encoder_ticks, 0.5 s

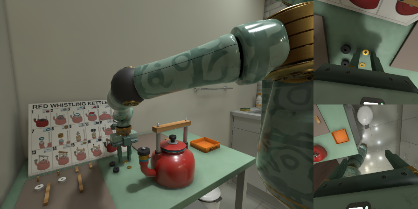R joints 163 51 -138 111 -87 108 -172, 381 -297 410, 3 0 -100, -1 -100 -1, 110. L joints 80 43 -101 63 -112 78 -1, 543 366 17, 0 0 -100, 0 -100 0, 30. Torso joints 391. Base. Camera -42 570 345, 83 -54 -13, -54 -84 0
3908,2633,482,3306,1060,3277,88,110,2956,2540,899,2768,771,2939,2034,30,391,0,0,2048

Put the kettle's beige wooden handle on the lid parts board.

3908,2633,482,3305,1060,3278,87,110,3089,2635,881,2983,733,3061,2293,42,390,0,0,2048
